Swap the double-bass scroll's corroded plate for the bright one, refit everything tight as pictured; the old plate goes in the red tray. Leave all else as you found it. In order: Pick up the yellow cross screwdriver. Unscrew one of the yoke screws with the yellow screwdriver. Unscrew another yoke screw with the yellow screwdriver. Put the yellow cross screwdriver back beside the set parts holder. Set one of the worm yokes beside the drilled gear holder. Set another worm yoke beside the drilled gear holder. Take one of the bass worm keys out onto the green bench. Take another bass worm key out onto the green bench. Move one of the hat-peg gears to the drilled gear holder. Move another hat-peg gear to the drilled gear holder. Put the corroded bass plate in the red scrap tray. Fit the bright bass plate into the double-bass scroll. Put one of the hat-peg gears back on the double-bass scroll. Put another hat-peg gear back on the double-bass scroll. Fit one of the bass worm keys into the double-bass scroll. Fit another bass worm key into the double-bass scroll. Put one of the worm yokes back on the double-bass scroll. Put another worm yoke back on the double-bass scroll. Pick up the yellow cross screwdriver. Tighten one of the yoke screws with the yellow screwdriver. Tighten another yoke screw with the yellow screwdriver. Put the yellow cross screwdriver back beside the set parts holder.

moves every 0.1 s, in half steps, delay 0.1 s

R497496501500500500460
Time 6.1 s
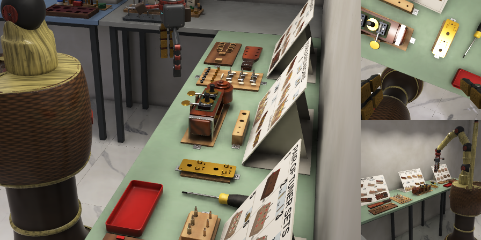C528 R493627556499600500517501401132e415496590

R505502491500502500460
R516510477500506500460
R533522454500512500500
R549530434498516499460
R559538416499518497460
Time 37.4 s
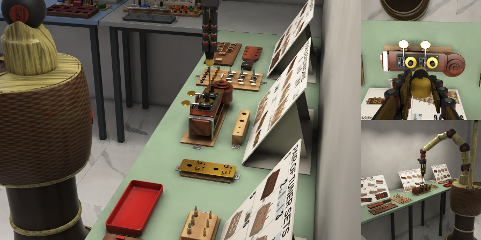C528 R522628609499600500520500598031e433504605

R498492499
R499486497500508500500
R499484497500548500500
R498490499501590498500
R496494500501612498500
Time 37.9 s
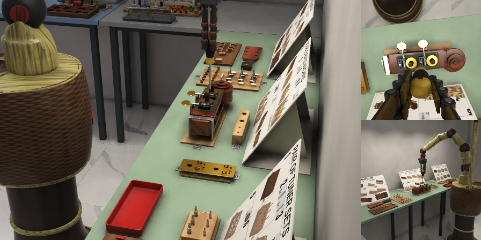C528 R523627609499600500542500591031e433503605

R497496498502616501500
R498496499502616501500
R500498500500616500500
R498496499500618500500
R497496498501618498500
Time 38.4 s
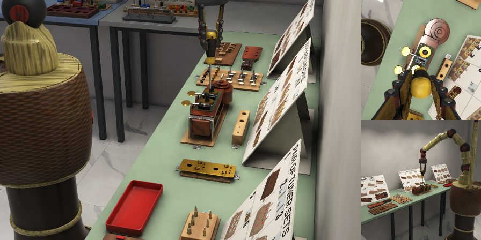C528 R523627609500600501600500508031e432503605

R497496498501616498500
R498498499502616501500
R498498499502618501500
R498498499502618501500
R498496499501616498500
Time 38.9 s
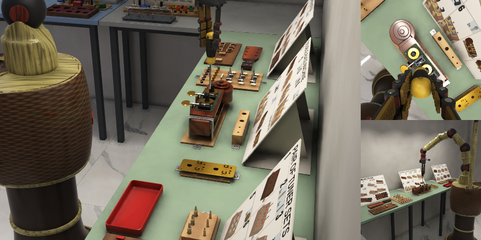C528 R523627609501600500555500416031e432503605

R498494499500616500500
R497496498500618500500
R498496499502618501500
R498498499503618499500
R499496497501616498500
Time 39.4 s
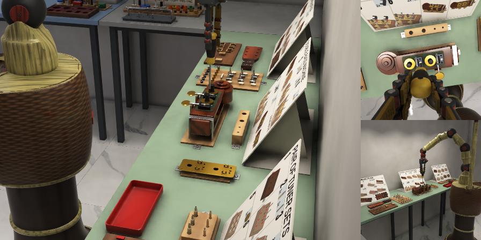C528 R523627610500600499453500412031e432503606

R497496498501616498500
R498494499500618500500
R498496499500618500500
R498498499500610500500
R497498498501570498500
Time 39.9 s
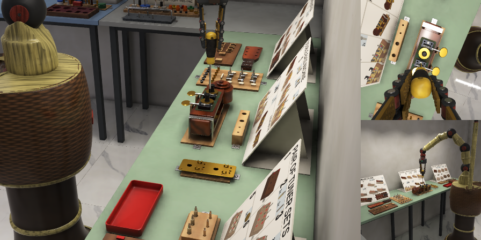C528 R523627609499600499400499499031e432503606

R497496498
Re515496502
R498496499500500500500
hold
hold
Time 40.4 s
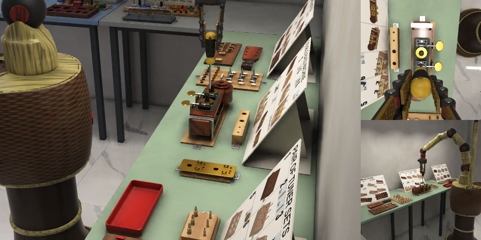C528 R523627609500600499402500519031e432502606

R496500500
R496502500
R496506500
R498508499500492500500
R499506497500452500500
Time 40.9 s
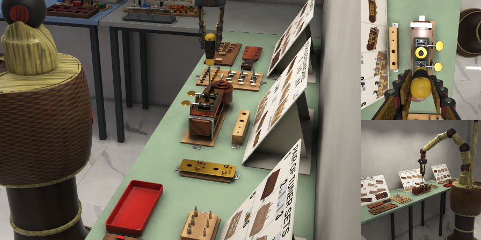C528 R522628610500600499402500519031e433503606

R499502497500410500500
R499502497500388500500
R498502499500382500500
R498502499498380499500
R498502499498382499500
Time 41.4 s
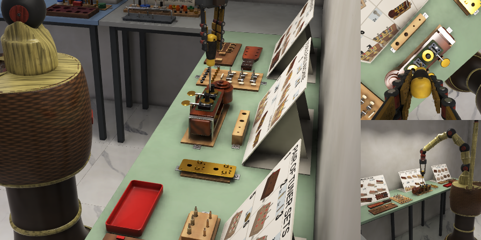C528 R523628609500600499422500438031e433503606

R497502498498382499500
R498502496500382500500
R498502496500382500500
R498502499498382499500
R498502499498380499500
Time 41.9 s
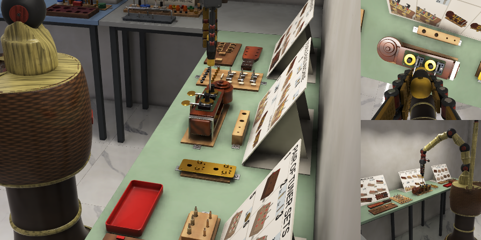C528 R523628609501600501516500401031e433503605

R498502499498380499500
R498502499498382499500
R498502499498382499500
R497502498499382497500
R497502498499382497500
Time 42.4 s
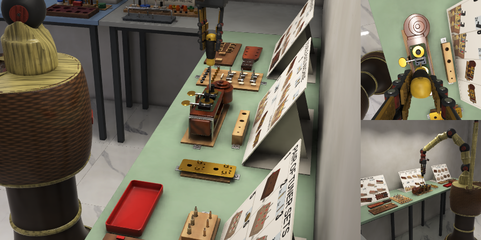C528 R523628610500600501595500467031e433503605

R498502499499382497500
R498502499498382499500
R498500499498380499500
R498500499499380497500
R497500498499382497500
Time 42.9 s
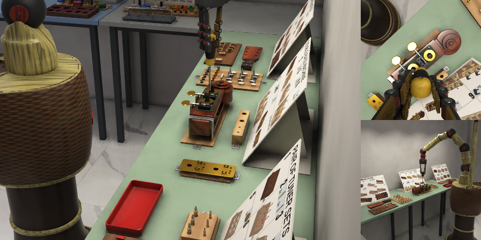C528 R523628609499600501574500568031e434503605

R497500498499390497500
R498500499499428497500
hold
hold
hold
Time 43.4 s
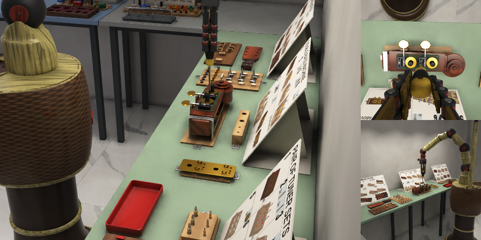C528 R522628609499600501520500598031e434503605

R498492499
R497486498500508500500
R498484499500548500500
R497490498501590498500
R497496498501612498500
R497496498502616501500
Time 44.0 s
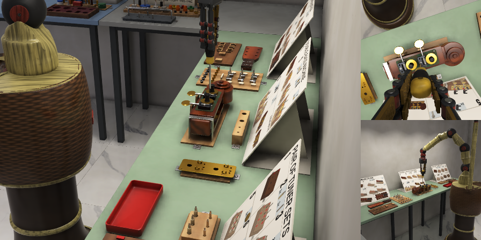C528 R522627609500600501559499580031e432503605

R498496499502616501500
R500496500500616500500
R498496499500618500500
R498496499501618498500
R497496498501616498500
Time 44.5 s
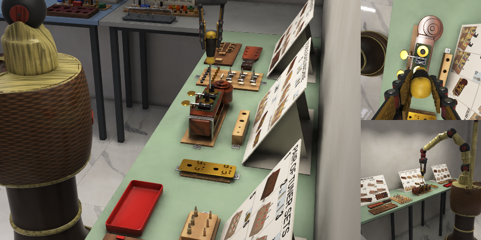C528 R523626609500600501599500486031e432502605

R497496498502616501500
R498496499502618501500
R500498500502618501500
R498498499500616500500
R497496498501616498500
